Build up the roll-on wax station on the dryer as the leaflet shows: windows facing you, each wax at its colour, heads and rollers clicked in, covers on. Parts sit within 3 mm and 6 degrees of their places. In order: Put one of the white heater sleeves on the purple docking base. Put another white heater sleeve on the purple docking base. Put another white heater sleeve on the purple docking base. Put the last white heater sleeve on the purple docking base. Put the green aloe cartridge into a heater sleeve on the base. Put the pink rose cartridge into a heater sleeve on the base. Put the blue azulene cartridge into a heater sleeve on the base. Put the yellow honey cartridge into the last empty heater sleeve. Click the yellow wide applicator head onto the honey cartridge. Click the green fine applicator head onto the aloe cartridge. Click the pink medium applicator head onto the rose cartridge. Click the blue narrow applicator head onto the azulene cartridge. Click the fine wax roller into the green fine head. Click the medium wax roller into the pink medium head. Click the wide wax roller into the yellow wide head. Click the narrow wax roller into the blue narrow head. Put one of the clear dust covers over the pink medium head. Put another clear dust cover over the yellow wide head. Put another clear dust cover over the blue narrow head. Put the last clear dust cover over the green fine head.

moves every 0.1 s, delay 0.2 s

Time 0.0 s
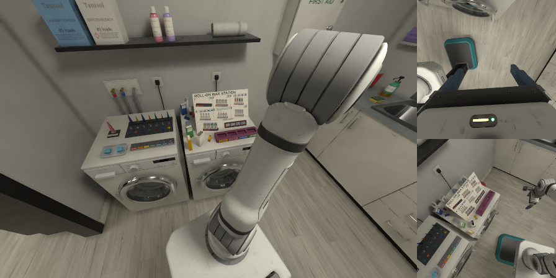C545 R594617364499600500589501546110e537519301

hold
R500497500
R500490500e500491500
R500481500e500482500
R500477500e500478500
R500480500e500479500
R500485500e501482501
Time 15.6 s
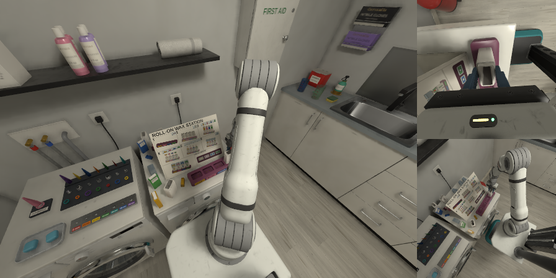C545 R536673391487599492548499412038e533538345

hold
hold
hold
hold
hold
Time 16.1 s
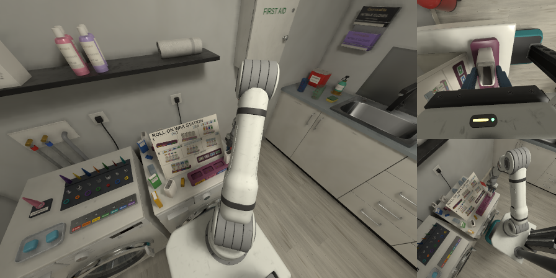C545 R536673391487599492548499412050e533538345

R500498500
R500488500
R500477500
R498469500501499500500
R493466502501496500532
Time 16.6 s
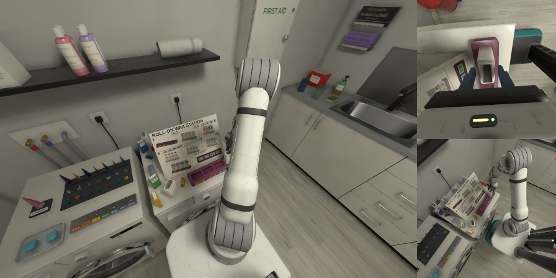C545 R536670391487599492548499412051e533537343

R483464506502491500500
R472463511503485500500
R463465515504481500500
R459467516504479500500
R458470517504478499500
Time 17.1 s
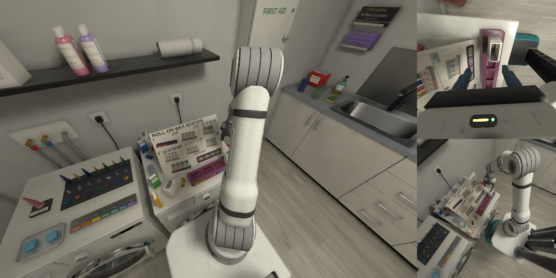C545 R527651395488599494562503422076e527529332

R457471517504477499500
R455473518504477499500
R455474519505477499500
R455476519504477499500
R454477520504477499500
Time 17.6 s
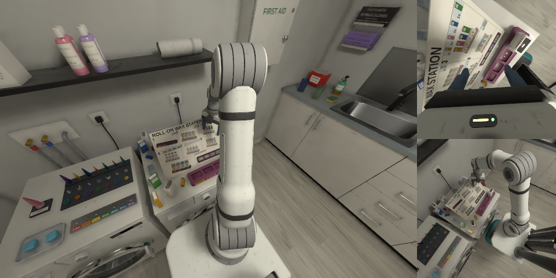C545 R503635404492600497589506455083e517526328

R453481522504478499500
R453486523503479498500
R452492524503479498500
R452498525503480498500
R453506525503481499500
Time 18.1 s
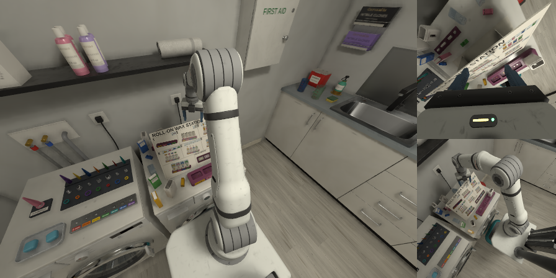C545 R475625417496600502600504500083e504531334

R454514524503482499500
R455522522503484500500
R456527520503485501500
R458530519503485501500
R459532519502485501500
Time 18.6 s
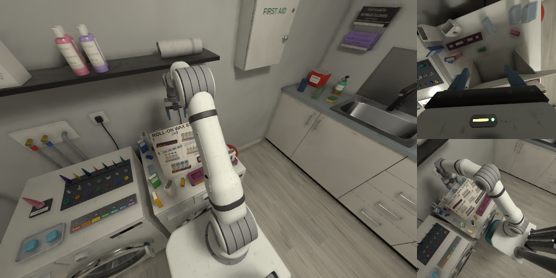C545 R450634430496600506595502532083e491545347

R459534519502486501500
R460535518503487502500
R461535517503487502500
R461535517503487501500
R462535517503487501500
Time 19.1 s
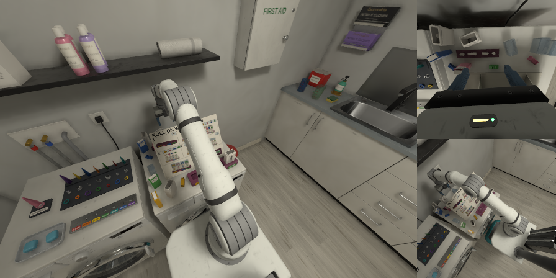C545 R430650438493599508584501554083e480561356

R465532516503488501500
R473525513502491501500
R481518509502494501500
R491509504501496501500
R498502501
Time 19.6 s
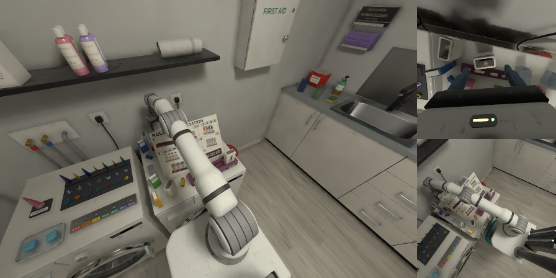C545 R412666446491599510571500571083e469587364

hold
hold
R501512499
R503523498
R502528498
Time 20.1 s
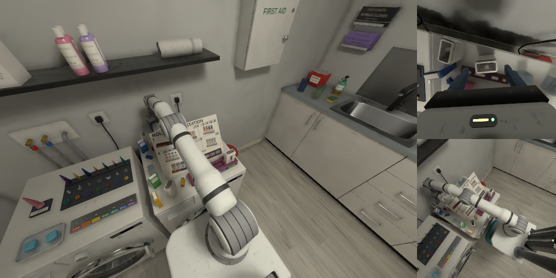C545 R411668447490599510569500572083e467592364

R501525499
R500515500
R500506500
hold
hold
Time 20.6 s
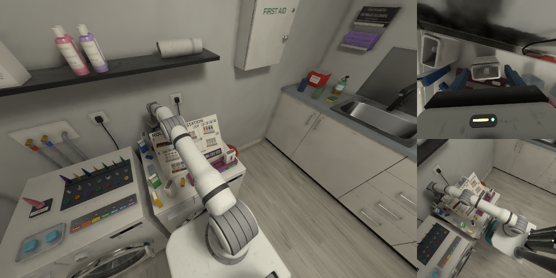C545 R412680446490599510569500572083e467596365

R500499500500500500460
R500499500500500500460
R500500500500500500460
R500500500500500500460
R500500500500500500460
R500499500500500501490
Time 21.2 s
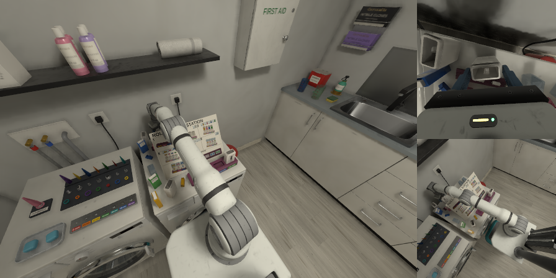C545 R411680446490599510569500572064e467597365

R500498499500500501490
R501489499500500500490
R501478499
R505466495501502500500
R511459490501504501500
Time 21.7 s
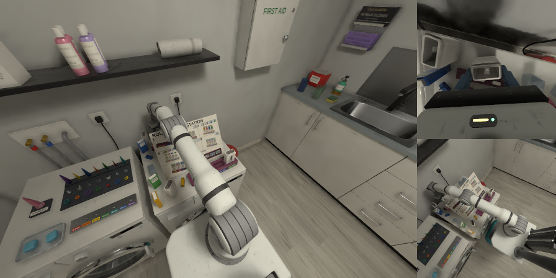C545 R412678446489599510569500572064e467595365

R516453486501505501500
R519453483501506501500
R521454481501506501500
R522454480501506501500
R523454480501507501500
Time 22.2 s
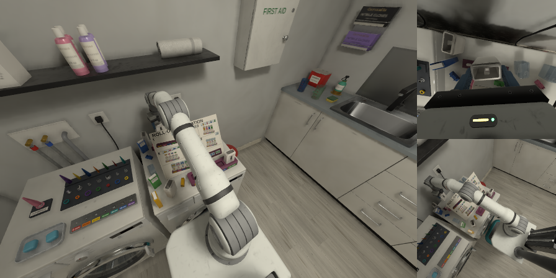C545 R418657441488598513574500567064e473571358

R524456479501507501500
R525457479501507501500
R526457478501507501500
R526458477501506501500
R527460476500506500500
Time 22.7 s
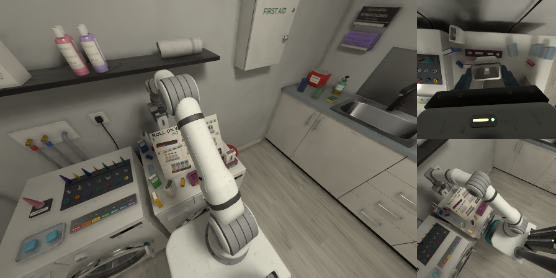C545 R432631429488598517583500556064e486542341

R529463474500506500500
R531468472500506500500
R532476469499504499500
R533486468498503499500
R534500468498502499500
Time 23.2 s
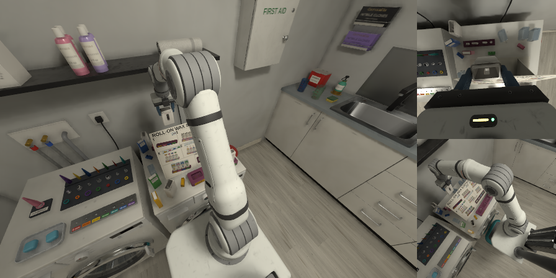C545 R447611414489597520589501547064e498527323

R535512468498501498500
R534522469
R532530472499500499500
R531536476
R530538478499500499500
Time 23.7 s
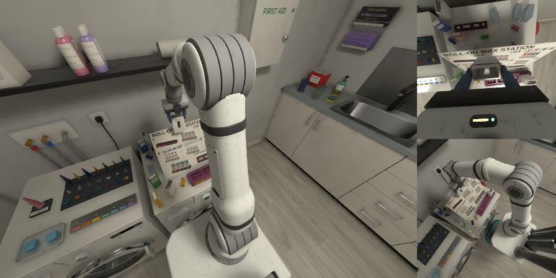C545 R464615399491598518590500545064e507521311

R529539480
R528540480499499499500
R528541481
R528541482499499500500
R528542482498499500500
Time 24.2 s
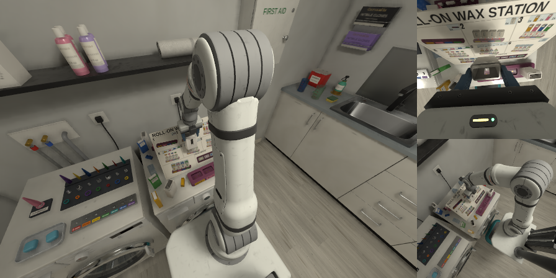C545 R480636387492598516589500545064e511520309

R528542482499499499500
R527540483499499499500
R525537483499499499500
R520530487
R514521491
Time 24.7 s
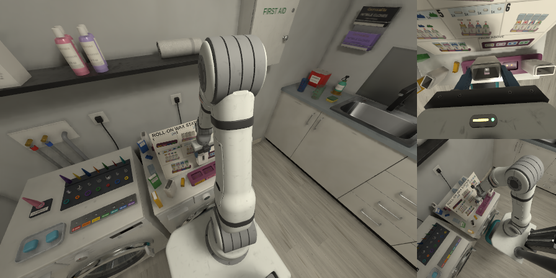C545 R495658377492599514588500547064e512523319

R507510495
hold
hold
R500499500
hold
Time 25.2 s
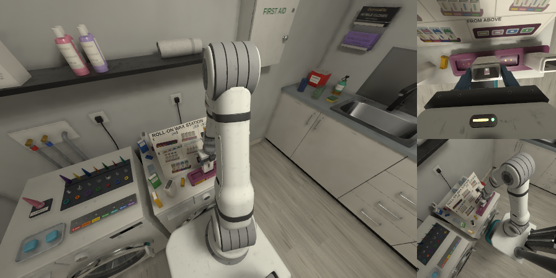C545 R502668373493599514588500547064e513526326

R502501498500499500500
R503502496
R502503497500499500500
R500503499
R500505499
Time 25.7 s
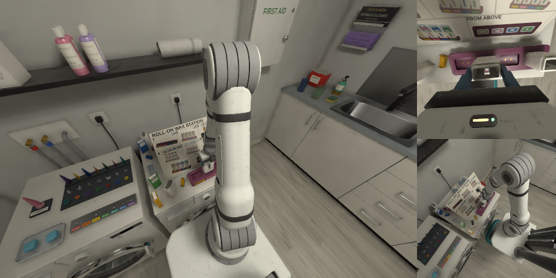C545 R502669372493599514588500548064e513526326

R500506500
R500504500
R500503500
R500506499
R500509500
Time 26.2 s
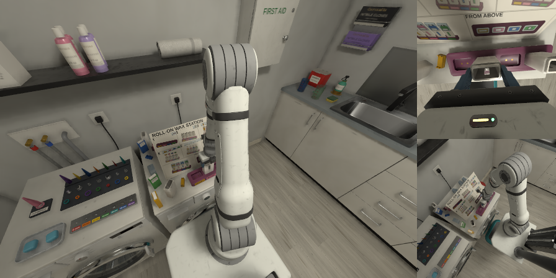C545 R502671372493599513588500548064e513527328

R500506500
R500502500
hold
hold
R500502500499500500510
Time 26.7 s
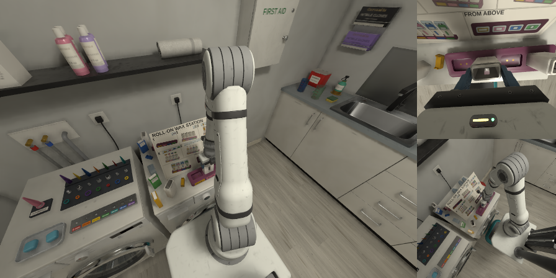C545 R502674372493599514588500548064e512529331

R500502500500500500508
R500502500500500500500
hold
R500497500
R500488500
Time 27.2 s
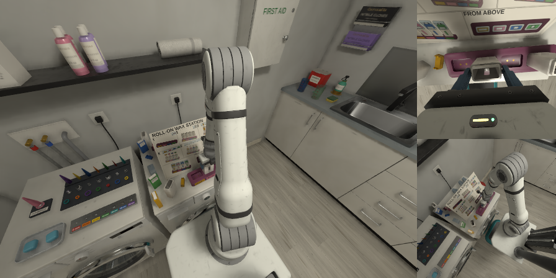C545 R502674372493599513588500548072e512529332

R499477500
R498472498500501500500
R494473495499503500484
R483480490498507500500
R471487484497512500500
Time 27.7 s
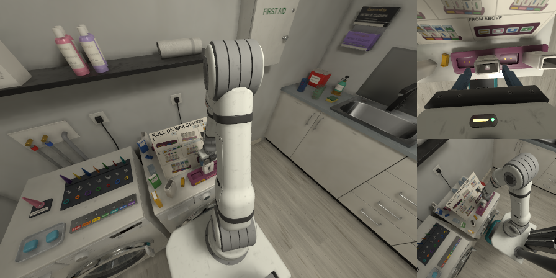C545 R501665371493599513588500547072e513525323

R461495478496516501500
R455500474496518501500
R452505472495520501500
R451507472495520501500
R451509472495520500500
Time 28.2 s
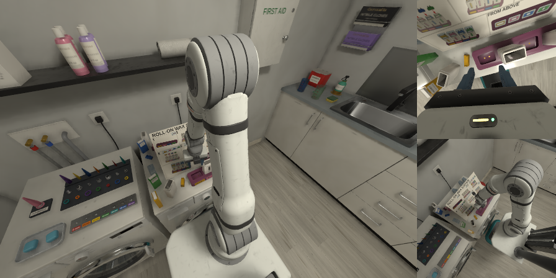C545 R483660361496600509597502523056e507521313

R452511472495520500500
R454511473496519500500
R458511475496517500500
R466509480497514500500
R476507487498510500500
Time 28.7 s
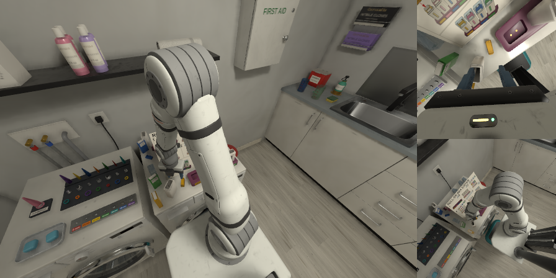C545 R456666345500600502599500483056e489526313

R488504493499505501500
hold
hold
hold
R502511499499500500500
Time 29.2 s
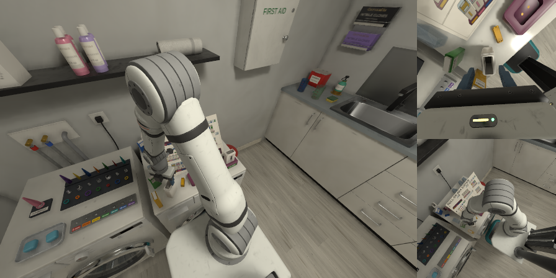C545 R450668341500600500597500474056e484527313

R505523499
R504527500
R501524500
R500516499
R500507499500500500460
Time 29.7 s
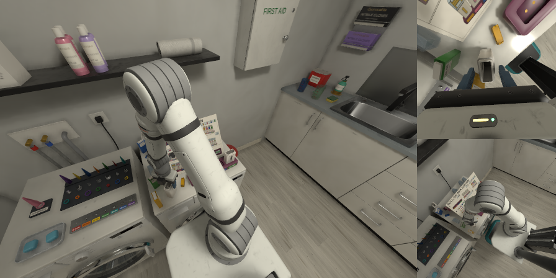C545 R451678341500600499597500474056e478533319

R500501500500500500460
R501500500500500500460
R500500500500500500460
R500500500500500500460
hold
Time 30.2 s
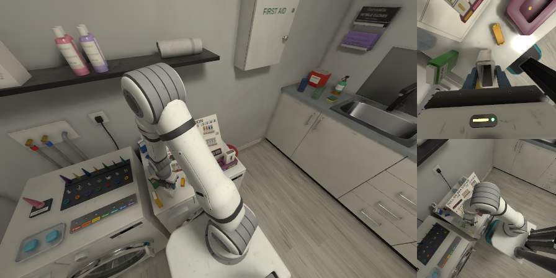C545 R451680341500600499597500474038e477534320

R500498500
R500489500
R501480500500498500500
R502476502500489501500
R503477505500480501500
R507481509500472501500
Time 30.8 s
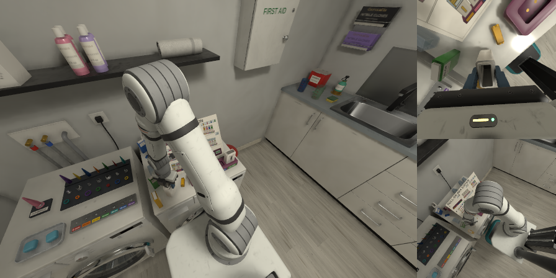C545 R451675341500600499597500477038e482530316

R511485511500466501500
R516489512500463501500
R518492512501462500500
R520494512502461499500
R521496513502461499500
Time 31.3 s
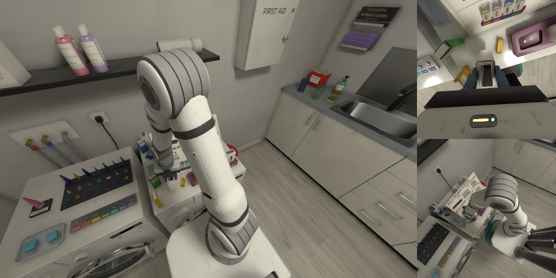C545 R456667345498600498596503529038e489526315

R522497514501461499500
R522499514501461499500
R522500513501461499500
R523500513501461499500
R523502513501461499500
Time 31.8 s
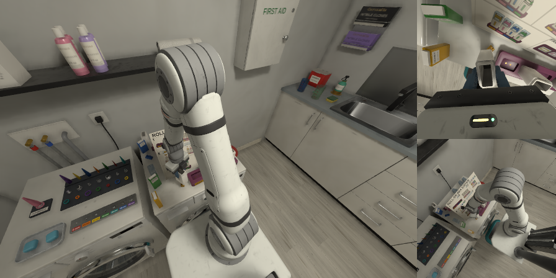C545 R468665353499600499546501589038e497525317

R523504513501462499500
R522505513501463499500
R521505512501465499500
R518505509501471499500
R513504506500479500500
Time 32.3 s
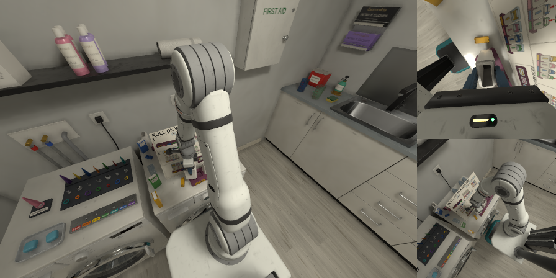C545 R479667360500600500483500599038e500526321

R506502503500489500500
hold
hold
R500499500500500500500
hold
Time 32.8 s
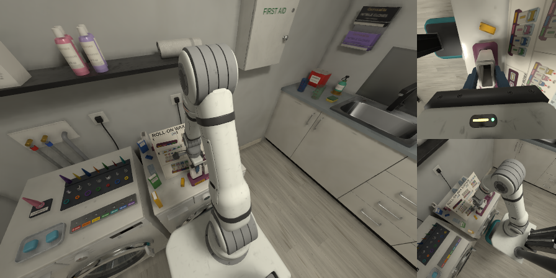C545 R485668363500600500452500588038e502526324

R501500500500499500500
R501501500
R501503500
R501504500
R500506500
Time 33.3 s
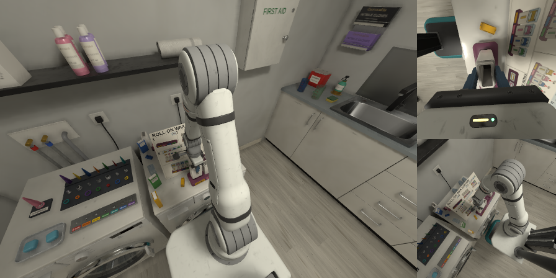C545 R485669363500600500451500587038e502527324

R500507500
R500505500
R500502500
R500504500500499500500
R500508500
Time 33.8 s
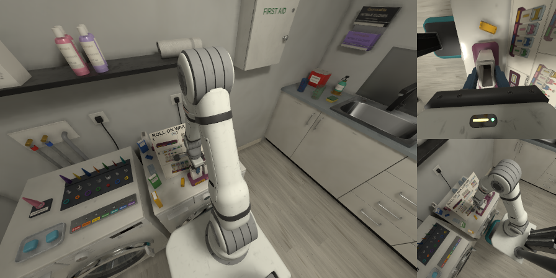C545 R485672363500600500452500587038e501528327

R500508500
R500504500
hold
hold
R500501500500500500513
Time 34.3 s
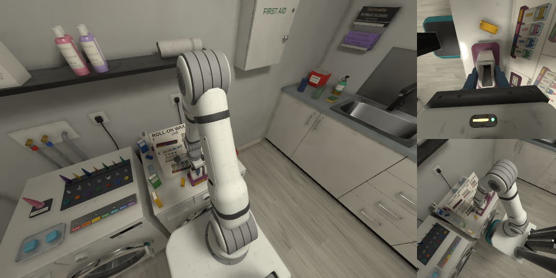C545 R485675363500600500451500587038e500530330

hold
hold
hold
hold
hold
R500494500
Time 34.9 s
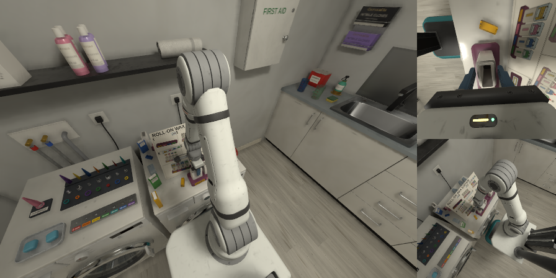C545 R485675363500600500451500587051e500530330

R500483500
R499472500
R497466502500499500500
R490464508501495500506
R480462515503490500500
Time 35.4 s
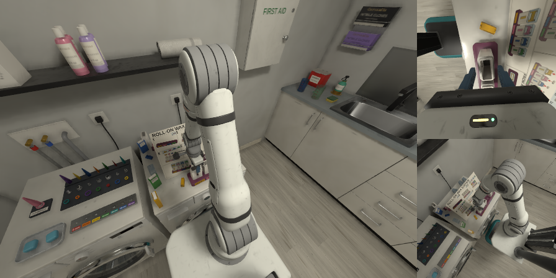C545 R485664363500600500450500587051e504525321

R472462521504486500500
R468463524504484500500
R465466526504484500500
R464467528505483500500
R463469529505482499500
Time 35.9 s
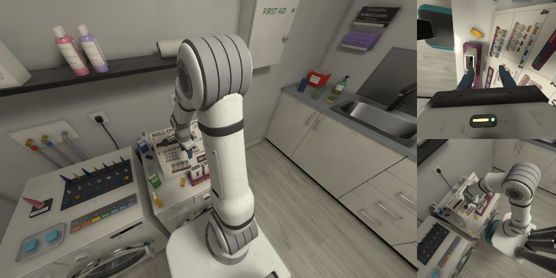C545 R470645374499600507430494571057e504522312

R462471529505482499500
R461473530505482499500
R461476531506482499500
R460480532506482498500
R459485534506483498500
